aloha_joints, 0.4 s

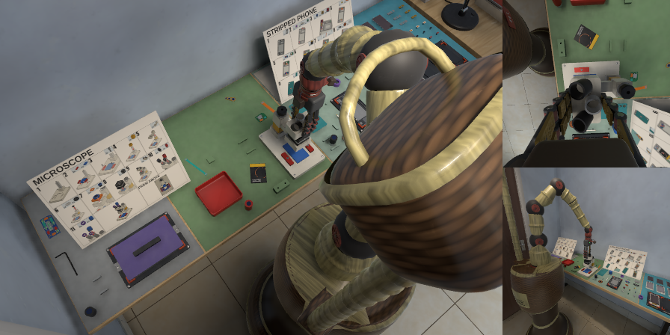R joints 36 1 34 108 0 36 -115, 395 -266 1004, 0 0 -100, 98 -19 0, 55. Torso joints 280. Base. Camera 42 404 2092, 29 -35 -89, -73 -68 3
[0.630, 0.024, 0.597, 1.889, -0.003, 0.625, -2.006, 0.42, 0.280, 0.000, 0.000, 0.000]

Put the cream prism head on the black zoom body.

[0.631, 0.029, 0.602, 1.889, -0.003, 0.616, -2.006, 0.35, 0.280, 0.000, 0.000, 0.000]
